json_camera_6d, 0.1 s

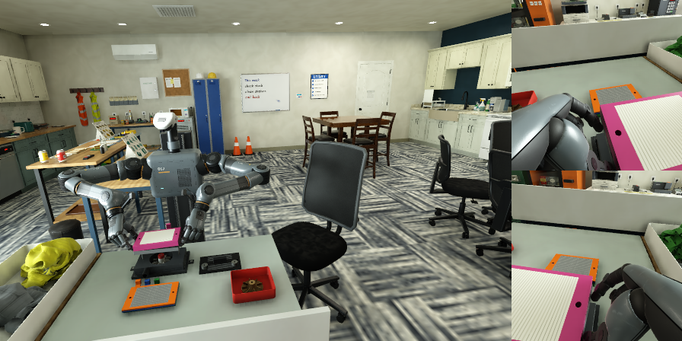R -496 298 1091, 54 78 31, -4 39 -92, 25, tips 14 19 123, 26 78 125, 6 44 70, -13 40 62. L -297 287 1115, -49 85 19, -26 -35 90, 27, tips 17 -16 124, 26 -76 125, 6 -44 75, -13 -40 67. Base. Camera 1491, -4 -96 -28
{"right": {"position": [-0.496, 0.298, 1.091], "rotation": [0.841, -0.485, -0.238, -0.039, 0.386, -0.922], "gripper": 0.025, "thumb": [0.014, 0.019, 0.123], "index": [0.026, 0.078, 0.125], "middle": [0.006, 0.044, 0.070], "ring": [-0.013, 0.040, 0.062]}, "left": {"position": [-0.297, 0.287, 1.115], "rotation": [-0.832, -0.394, -0.391, -0.257, -0.351, 0.901], "gripper": 0.027, "thumb": [0.017, -0.016, 0.124], "index": [0.026, -0.076, 0.125], "middle": [0.006, -0.044, 0.075], "ring": [-0.013, -0.040, 0.067]}, "base": [0.000, 0.000, 0.000]}

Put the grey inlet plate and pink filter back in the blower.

{"right": {"position": [-0.490, 0.298, 1.094], "rotation": [0.837, -0.498, -0.226, -0.020, 0.384, -0.923], "gripper": 0.022, "thumb": [0.018, 0.020, 0.123], "index": [0.026, 0.074, 0.124], "middle": [0.006, 0.044, 0.070], "ring": [-0.013, 0.040, 0.062]}, "left": {"position": [-0.304, 0.287, 1.115], "rotation": [-0.830, -0.406, -0.382, -0.245, -0.351, 0.904], "gripper": 0.027, "thumb": [0.020, -0.017, 0.124], "index": [0.026, -0.077, 0.125], "middle": [0.006, -0.043, 0.075], "ring": [-0.013, -0.040, 0.067]}, "base": [0.000, 0.000, 0.000]}
